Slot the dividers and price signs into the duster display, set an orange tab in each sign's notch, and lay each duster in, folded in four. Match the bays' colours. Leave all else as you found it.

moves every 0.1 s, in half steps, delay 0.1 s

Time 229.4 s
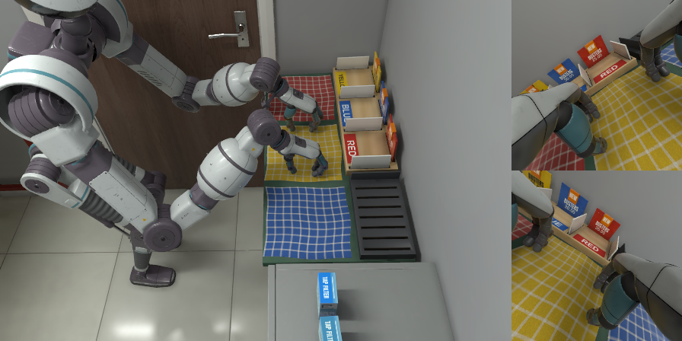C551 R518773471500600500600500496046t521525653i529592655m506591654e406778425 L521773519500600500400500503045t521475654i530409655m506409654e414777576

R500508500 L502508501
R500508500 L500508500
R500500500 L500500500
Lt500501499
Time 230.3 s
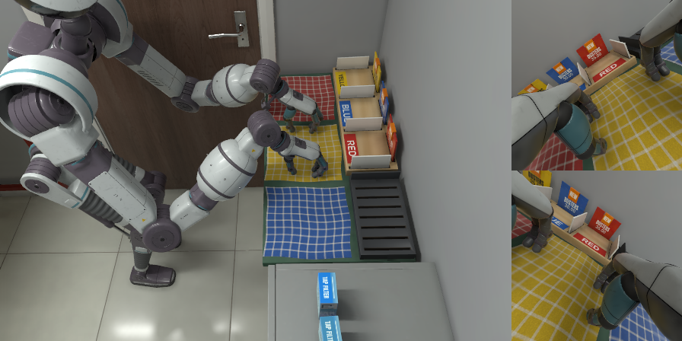C551 R518774471500600500600500496046t521525653i529591655m506591654e406778425 L521774519500600500400500503046t521476653i530409655m506409654e413777576

R500502500 L500502500
R500504500 L500504500
R500506500i501500499 L500504500
L500506500t500500501
hold
R500504500
hold
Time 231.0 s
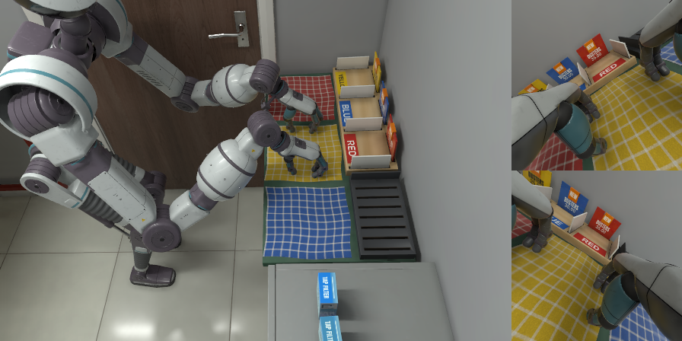C551 R518774471500600500600500496046t521525653i530591654m506591654e406778425 L521774519500600500400500503046t521475653i530409655m506409654e413777577

Ri499500501
Rt500500501m500500501
hold
Ri500499500 Lt500499500i500501500
Rt500503500i500495500m500496500 Lt500495500i500505500m500504500
Rt500506500i500494500m500494500 Lm500505500
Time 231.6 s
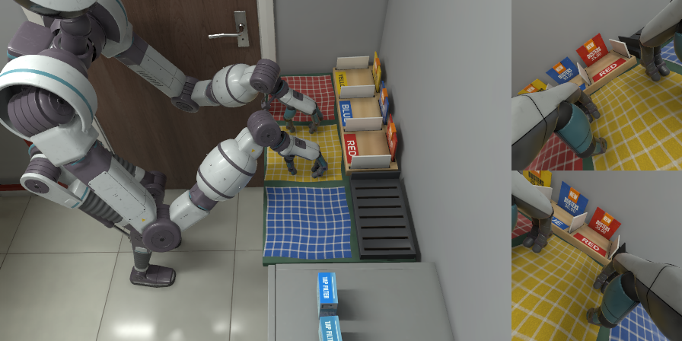C551 R518774471500600500600500496045t521525654i530591655m506591655e406778425 L521774519500600500400500503045t521475653i530409655m506409654e413777576

Ri500494500 L501504498t500494500i500505500
Rt500507499i500493499m500494499 Lt500494500i500506500m500505500
Rt500502499i500494499m500494499 L503506500t500494500i500506500m500505500
Ri500494500m500494500 Lt500493499i500506500m500505500
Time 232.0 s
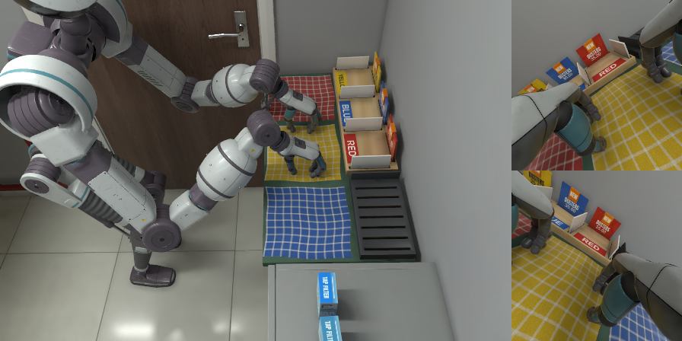C551 R518774471500600500600500496035t521528654i530582654m506585655e406778425 L520774518500600500400500503036t521472654i530416655m506415654e413777576

Rm500495500 Lt500492499i500506500m500505500
Ri500496500m500495500 Lt500492499i500506500m500505500
Ri500495500m500494500 L503504502t500492499i500506500m500505500
R500506500i500495500 Li500506500m500505500
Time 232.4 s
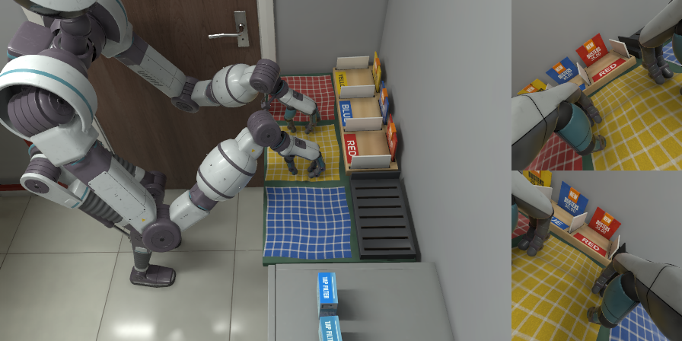C551 R518774471500600500600500496030t521528653i529577655m506580655e406778425 L520774518500600500400500503027t521470654i530423655m506421655e413777576

Ri500495500m500498500 Lt500493500i500506500m500505500
Ri500494500m500500499 L500506500t500494500i500507500m500505500
Ri500495500 Lt500494500i500508499m500505500
Ri500494500 L500506500500502500500t500492499i500509499m500505500
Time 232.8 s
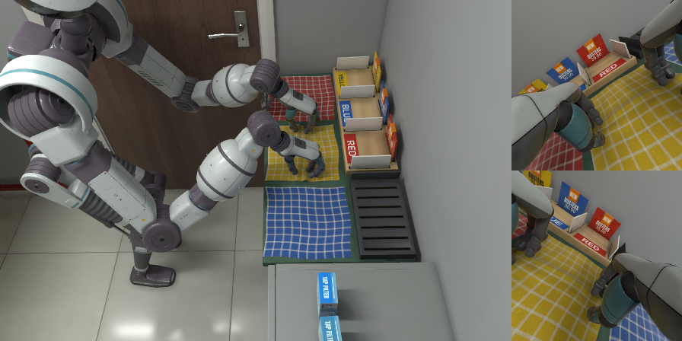C551 R518774471500600500600500496026t521528653i529571655m506579655e406778425 L521774519500600500400500503015t521463654i530428656m506427655e413777576

Ri500494500 Lt500492499i500510498m500505500
Ri500494499 Lt500497499i500505498m500505499
Rt500502500i500494499 Lm500505500
Rt500510498i500493497m500498499 L501504498m500505500
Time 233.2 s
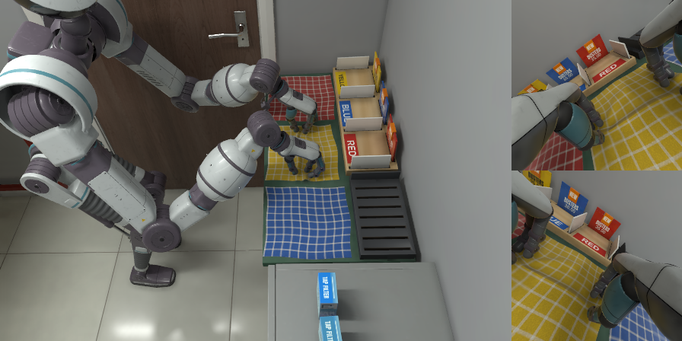C551 R518774471500600500600500496023t521529653i530566655m506579654e406778425 L521774519500600500400500504007t521461654i530433655m506433654e413777577

Rt501519496i500489495m500495498 Lm500504500
Rt502526493i499485493m501492497 Lt501495499i500503499m500500499
L500504500t502485496i500509497m500502498
Rt501514496m500495499 Lt503477493i499514494m500504497
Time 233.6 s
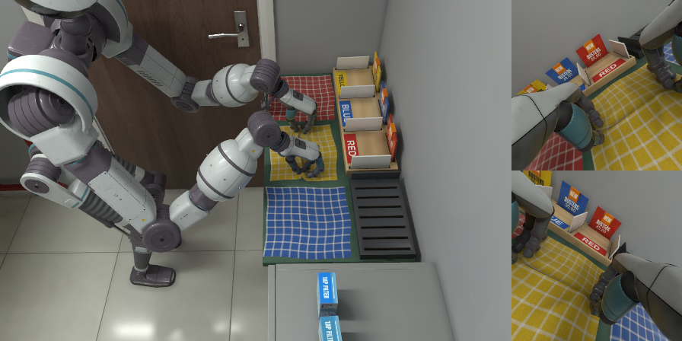C551 R518775471500600500600500496001t522544650i529558652m506573652e405778425 L521774519500600500400500504005t521461653i530433655m506437654e413777577

Ri500490496m500497500 Lt503475491i499516493m500506497
Rt503511497i500489496m500497500 L502506501t502482494
Rt503512497i500487495m500497500
Rt503514496m500497500 Lt502485495i499513495
